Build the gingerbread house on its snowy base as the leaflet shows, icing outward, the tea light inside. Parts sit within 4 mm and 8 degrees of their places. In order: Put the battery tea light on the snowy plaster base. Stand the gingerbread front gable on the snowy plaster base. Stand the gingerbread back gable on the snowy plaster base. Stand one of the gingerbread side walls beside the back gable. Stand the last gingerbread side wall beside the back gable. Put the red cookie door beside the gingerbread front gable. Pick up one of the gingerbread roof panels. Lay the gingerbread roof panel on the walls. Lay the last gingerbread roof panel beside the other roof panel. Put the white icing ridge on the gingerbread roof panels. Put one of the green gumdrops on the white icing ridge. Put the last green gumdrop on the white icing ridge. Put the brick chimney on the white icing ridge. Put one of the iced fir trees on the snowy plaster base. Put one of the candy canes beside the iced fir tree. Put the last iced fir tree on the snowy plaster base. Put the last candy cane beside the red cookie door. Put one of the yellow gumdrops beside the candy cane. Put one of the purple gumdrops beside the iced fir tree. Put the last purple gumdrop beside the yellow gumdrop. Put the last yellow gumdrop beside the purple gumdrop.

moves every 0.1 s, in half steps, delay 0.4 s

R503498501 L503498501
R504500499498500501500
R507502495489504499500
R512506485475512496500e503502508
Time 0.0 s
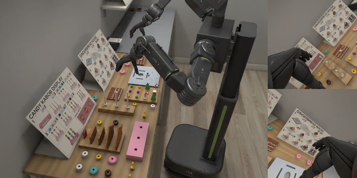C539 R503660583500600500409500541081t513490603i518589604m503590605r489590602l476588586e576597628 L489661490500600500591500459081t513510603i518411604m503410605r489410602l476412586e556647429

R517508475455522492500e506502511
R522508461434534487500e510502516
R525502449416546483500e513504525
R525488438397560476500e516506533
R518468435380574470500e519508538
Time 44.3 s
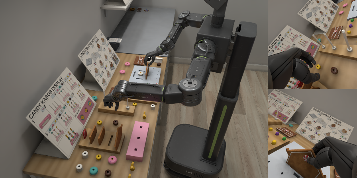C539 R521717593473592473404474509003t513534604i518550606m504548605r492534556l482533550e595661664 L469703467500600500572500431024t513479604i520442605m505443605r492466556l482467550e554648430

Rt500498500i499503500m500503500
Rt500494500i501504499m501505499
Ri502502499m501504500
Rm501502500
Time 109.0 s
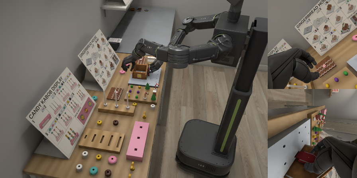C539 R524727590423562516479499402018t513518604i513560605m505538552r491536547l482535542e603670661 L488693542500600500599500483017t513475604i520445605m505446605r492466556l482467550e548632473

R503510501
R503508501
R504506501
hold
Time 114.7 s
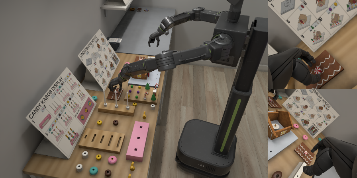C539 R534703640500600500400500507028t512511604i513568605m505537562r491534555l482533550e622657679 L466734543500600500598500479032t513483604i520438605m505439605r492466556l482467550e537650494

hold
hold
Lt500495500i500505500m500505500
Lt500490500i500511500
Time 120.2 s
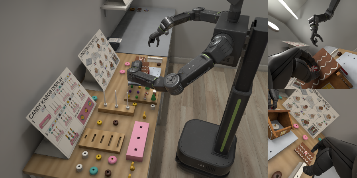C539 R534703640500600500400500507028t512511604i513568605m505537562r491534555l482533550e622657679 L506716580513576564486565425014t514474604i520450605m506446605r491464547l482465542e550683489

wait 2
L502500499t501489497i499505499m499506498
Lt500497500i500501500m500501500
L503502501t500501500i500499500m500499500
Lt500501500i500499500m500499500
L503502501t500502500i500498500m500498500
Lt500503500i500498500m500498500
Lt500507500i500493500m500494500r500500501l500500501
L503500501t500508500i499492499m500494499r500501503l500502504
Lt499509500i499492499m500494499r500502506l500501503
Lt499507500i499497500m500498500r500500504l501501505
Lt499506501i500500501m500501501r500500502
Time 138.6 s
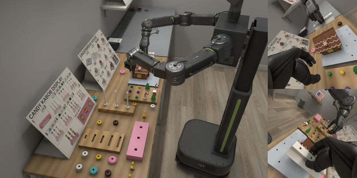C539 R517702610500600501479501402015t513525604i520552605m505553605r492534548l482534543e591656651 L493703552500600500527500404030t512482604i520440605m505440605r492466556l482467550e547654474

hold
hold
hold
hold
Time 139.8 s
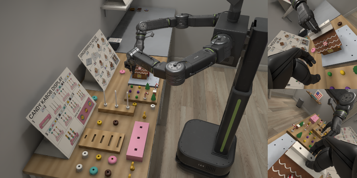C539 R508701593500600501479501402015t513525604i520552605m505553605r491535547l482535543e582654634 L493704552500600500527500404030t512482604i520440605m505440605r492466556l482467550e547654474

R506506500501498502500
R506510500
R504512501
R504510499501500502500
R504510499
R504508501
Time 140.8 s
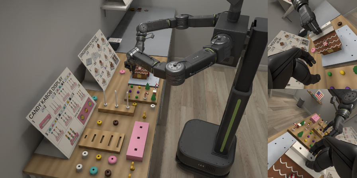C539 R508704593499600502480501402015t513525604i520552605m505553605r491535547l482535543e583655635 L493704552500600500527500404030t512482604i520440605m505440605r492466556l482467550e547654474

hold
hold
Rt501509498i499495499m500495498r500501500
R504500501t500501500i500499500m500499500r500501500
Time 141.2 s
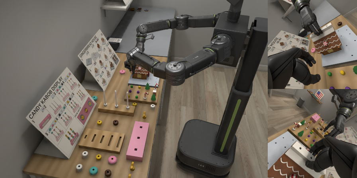C539 R508705593499600501480501402015t513525604i520552605m505553605r491535547l482535543e583656635 L493704552500600500527500404030t512482604i520440605m505440605r492466556l482467550e547654474

Rt500499500i500501500m500501500r500499500
Rt500499500i500502500m500502500r500499500
Rt500499500i500502500m500502500
Rt500498500i500503500m500503500
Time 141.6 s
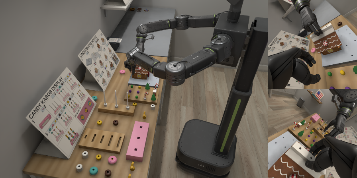C539 R508705593499600501480501402016t513524604i520553605m506553605r491535547l482535543e583656635 L493704552500600500527500404030t512482604i520440605m505440605r492466556l482467550e547654474

Rt500495500i500505500m500506500r500500502l500499502
Rt500496500i500505500r500499505l500499503
Rr500499504l501498503
Rl501499504
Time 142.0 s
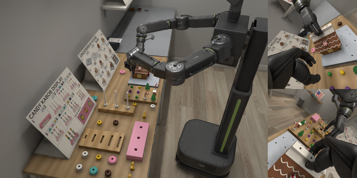C539 R508705593499600502480501402020t513522604i520555605m506555605r491535547l482535543e583656635 L493704552500600500527500404030t512482604i520440605m505440605r492466556l482467550e547655474

Rr500500502 Lt500502501i500497501m500502499
Lt500509502i498488502m499512491
Rr500500502l500500502 Lt500518501i496482501m499522476
Rr500500502 Lt501520499i495480498m500519466
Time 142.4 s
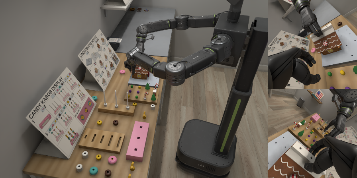C539 R508705593499600502480501402029t513518604i520560605m506561605r492534551l482533546e583656635 L493703552500600500527500404030t512482604i520440605m505440605r492466556l482467550e547654474

Lt500519497i495483496m501510470
Rr500500501 Lm501501484
Rr500500501 Lm500501493
Lm500501497
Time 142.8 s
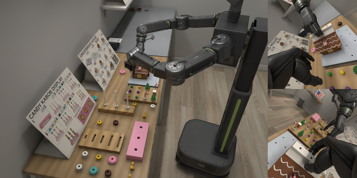C539 R508705593499600502480501402030t513518604i520560605m506561605r492534554l482533549e583656635 L493704552500600500527500404041t512495606i517424607m504458588r492466556l482467550e547654474

hold
R503492501 L503510503t501490502i500511502
R504480501 L501532508500498500500t501484502i500517502
R508464506500504500500 L499566515500494500500t500485501i499516501
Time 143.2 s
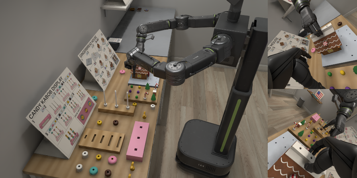C539 R508705593499600502480501402030t513518604i520560605m506561605r492534555l482533550e583656635 L493704552500600500527500404060t512510603i513411604m505463564r492466556l482467550e547654474

R517450513500512500500 L495600523500492500500t500490500i500512500
R530446532500528500500 L497616522500492500500t500490500i500511500
R551454554500548500500e556470618 L499604515t500487500i500512500e493542530
R570470573498564501500e577468638 L503574508i500505500e495526521
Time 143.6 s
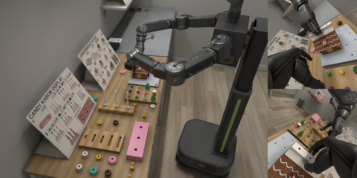C539 R508704593499600502480501402030t513518604i520560605m506561605r492534555l482533550e583656635 L493707552500600500527500404042t513499605i513424605m505464563r492466556l482467550e547655474

R584488583497574499500e593468635 L503538503t500496500i500502500
R589502588496578499500e598470619 Lt500497499i500507499m500500499r500500499l500500499
R589512588496580499500 L503500501t500499500i500502500r500499500l501500500
R587518586496580499500 Lt500495499i500504499
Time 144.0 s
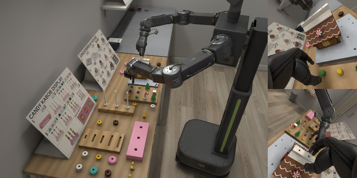C539 R513696599499600503462502408030t513518604i520560605m506561605r492534555l482533550e587652647 L492725555501600500531500405021t513485605i513439605m505464563r492466556l482467550e545662479

R584522585497580499500 L503498501t500488498i501509498m500500498r500500498l500500498
R582526584497578499500 Lt500499500i500499500m500500501r500501500l499500500
R579528581497574499500 Ll500500501
R569526571497566499500 Lt500506501r500500501l500500501
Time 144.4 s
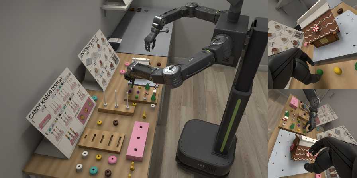C539 R528696614499600502424500434030t513518604i520560605m506561605r492534555l482533550e604646669 L492728556500600500531500405016t513481605i513442605m505464562r492466555l482467550e545664480

R554522558499552498500
R536514538499534498500
R519508519499518498500
hold
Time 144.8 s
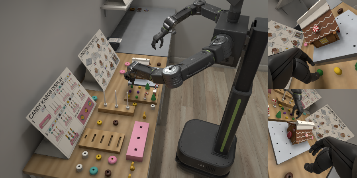C539 R542700628499600500403499474030t513518604i520560605m506561605r492534555l482533550e621645680 L492728556500600500531500405012t513478604i513443605m505464563r492467555l482467550e545664480

hold
hold
hold
R503498501
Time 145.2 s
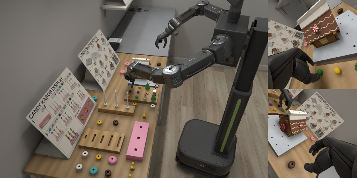C539 R548703634500600499400500494030t513518604i520560605m506561605r492534555l482533550e629647683 L492728556500600500531500405015t513480605i513442605m505464563r492466555l482467550e545664480

L502502499
L502510499
L502518499
L502524499500498500500
L502526499
L502526499
L502518499
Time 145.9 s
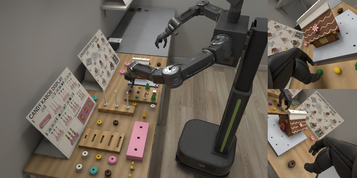C539 R548703634500600500400500494030t513518604i520560605m506561605r492534555l482533550e629647683 L492729556500600500531500405015t513480605i513442605m505464563r492466555l482467550e545664480

L502510499
hold
hold
hold
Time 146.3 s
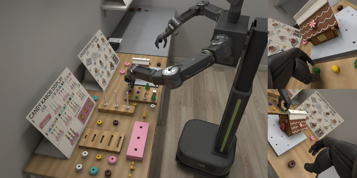C539 R548703634500600500400500494030t513518604i520560605m506561605r492534555l482533550e629647683 L492733556500600500532500405015t513480605i513442605m505464563r492466555l482467550e545666481

Lt500494500i500504500
Li500509500
Lt500494500i500504500
Lt500495500i500504500
Lt500497499m500500499
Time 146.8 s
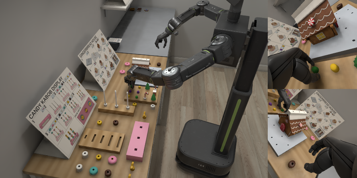C539 R548703634500600500400500494030t513518604i520560605m506561605r492534555l482533550e629647683 L492735556500600500532500405015t513480605i513442605m505464563r492466555l482467550e545667482

Lt500494498i501508498m500500498r500500498l501500498
L502492499t500493498i501509497m500500497
L502480499t501491498i502510497m500500497r500500497l501500498
L503464501m500500497l500500498
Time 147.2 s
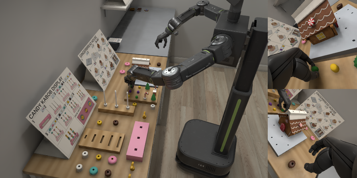C539 R548703634500600500400500494030t513518604i520560605m506561605r492534555l482533550e629647683 L492735556500600500532500405006t513474605i513447606m505464563r492466555l482467550e545667482

L503452503m500500497r500500498
L506438517t501491497r500500498l500500498
L509418539m500500497r500500498
L514402565498500501500
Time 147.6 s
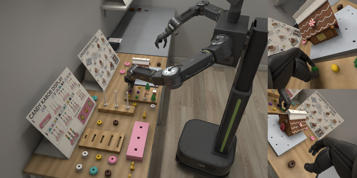C539 R548703634500600500400500494030t513518604i520560605m506561605r492534555l482533550e629647683 L492733556500600500532500405005t513473605i513449605m505464559r492466553l483467548e545666481

L518390589m500500497r500500498l500499498e469456545
L519386605
L521388617
L523396623499500503500m500499499r500499499l500499499
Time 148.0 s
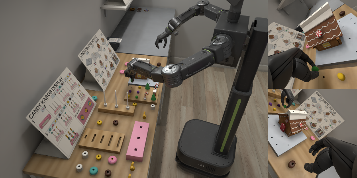C539 R548703634500600500400500494030t513518604i520560605m506561605r492534555l482533550e629647683 L493722559500600500532500405005t513473604i514449605m505464556r492467550l482467546e545663480

L524408625
L521434609
L515478575
L509510539t502491498r500499499l500500499
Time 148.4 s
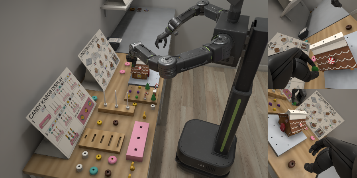C539 R548703634500600500400500494030t513518604i520560605m506561605r492534555l482533550e629647683 L496703577500600499532499405005t513473604i514449605m505464554r492467549l482466544e539656489

L505518513
hold
hold
hold
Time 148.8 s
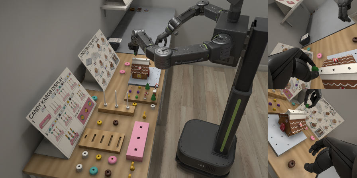C539 R548703635500600499400500494030t513518604i520560605m506561605r492534555l482533550e629647683 L499694595499600498532499405005t513473604i514449605m505463553r492466548l482465543e535651504

hold
L501500496
L500502494502500499500
L500504494
L501508496
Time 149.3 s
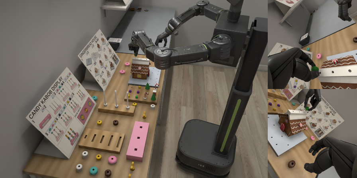C539 R548703634500600499400500494030t513518604i520560605m506561605r492534555l482533550e629647683 L499696596499600499532499405005t513473605i514449605m505463553r492465547l482465543e535652505

L502510499
L502512499
L502512499
L502510499
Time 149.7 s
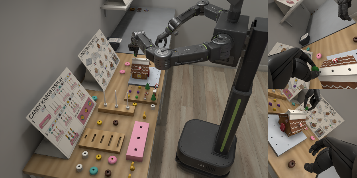C539 R548703634500600499400500494030t513518604i520560605m506561605r492534555l482533550e629647683 L499696595499600499532500405005t513473605i514449605m505463553r492465547l482465543e535653505

L504510499
L504510499
L501512497
L501512497
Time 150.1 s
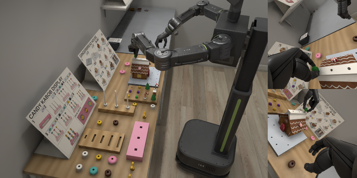C539 R548703635500600499400500494030t513518604i520560605m506561605r492534555l482533550e629647683 L498699595499600499532500405005t513473605i514449605m505463553r492465547l482465543e535654505

hold
hold
hold
L502500499t501493498i500507498r499499500
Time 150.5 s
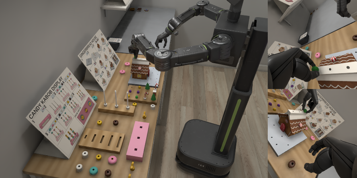C539 R548703634500600499400500494030t513518604i520560605m506561605r492534555l482533550e629647683 L499701595499600499532500405005t513473605i514449605m505463553r492465547l482465543e535655505

L502502499t500497499i500503499r500499500
Lt500501500i500499500r500501500
Lt500501500r500501500
Lt500502500i500498500
Lt500502500i500498500
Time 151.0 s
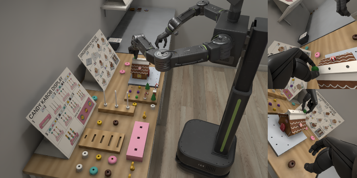C539 R548703634500600499400500494030t513518604i520560605m506561605r492534555l482533550e629647683 L499701595499600499532500405005t513473605i513448605m505463553r492465547l482465543e535655505

Lt500506500i500495500m500500501r500500501l500500501
Lt500505500m500501505r500500503l500501503
Lm500501506r500501503l501502503
Li499499500m500501506r500501505l501501504
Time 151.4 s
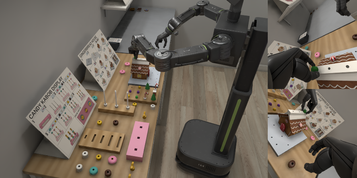C539 R548703635500600499400500494030t513518604i520560605m506561605r492534555l482533550e629647683 L499702595499600499532500405008t513475605i513447605m505463553r492465547l482465543e535656505

L502490499m500500504
L502476499t499500500r500500503l500500503e497482503
L504462486r500500502
L505452465m500499501r500500502
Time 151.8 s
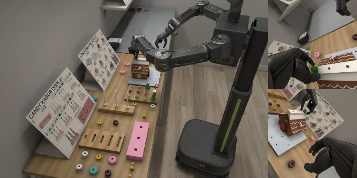C539 R548703634500600499400500494030t513518604i520560605m506561605r492534555l482533550e629647683 L499702595499600499532500405015t513480605i513442605m505464557r492466550l482466545e535656505

L507464428l500500501
L506490388m500500501
L504520359
L505542348
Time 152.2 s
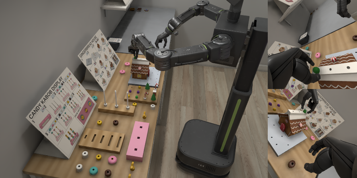C539 R548703635500600499400500494030t513518604i520560605m506561605r492534555l482533550e629647683 L498699595499600499532500405016t513481605i513442605m506464561r492466554l482467549e535653504

L507558348499502498500
R502500499 L508566351e558506399
L507572354
L505576356
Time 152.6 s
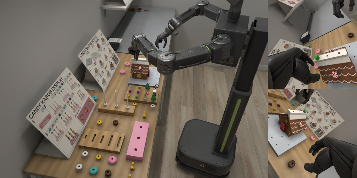C539 R548703635500600499400500494030t513518604i520560605m506561605r492534555l482533550e629647683 L499696579499600500532500405016t512481605i513442605m506464562r492466555l482467550e539652490

L506582363499500498500
L505586373
L505584399
L504574437500500500500
